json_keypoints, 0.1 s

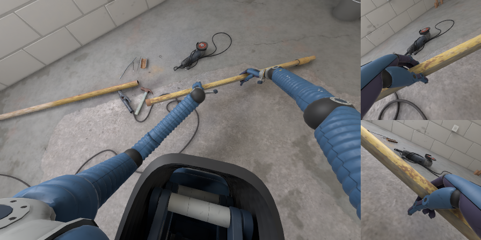R 964 -211 68, -12 41 -90, 74 64 19, 0, tips 16 24 146, 19 43 128, 6 27 103, -8 24 96. L 773 59 153, 20 -25 -95, -88 -48 -6, 24, tips 18 -55 142, 23 -99 142, 6 -89 143, -10 -87 138. Camera 282 19 958, 31 18 -93, 21 -97 -12
{"right": {"points": [978.6, -259.9, 176.2, 956.7, -217.0, 65.8, 971.6, -204.2, 69.7], "thumb": [16.4, 24.0, 146.3], "index": [19.1, 43.3, 127.9], "middle": [5.8, 26.7, 102.9], "ring": [-8.0, 24.4, 96.4]}, "left": {"points": [749.2, 88.8, 266.5, 753.6, 48.9, 151.2, 792.1, 69.7, 153.9], "thumb": [17.8, -55.0, 141.6], "index": [23.0, -98.6, 142.0], "middle": [5.8, -89.1, 143.0], "ring": [-10.1, -87.4, 137.9]}}

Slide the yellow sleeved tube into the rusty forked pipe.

{"right": {"points": [978.1, -260.7, 176.7, 957.5, -218.5, 65.8, 972.3, -205.7, 69.7], "thumb": [8.3, 39.9, 143.7], "index": [19.1, 32.1, 122.1], "middle": [6.2, 21.4, 95.2], "ring": [-7.1, 18.5, 87.0]}, "left": {"points": [747.4, 89.2, 273.6, 737.8, 42.0, 156.3, 809.8, 80.9, 163.5], "thumb": [21.4, -22.6, 146.6], "index": [22.9, -114.0, 139.6], "middle": [5.8, -108.6, 143.1], "ring": [-9.6, -106.0, 137.0]}}
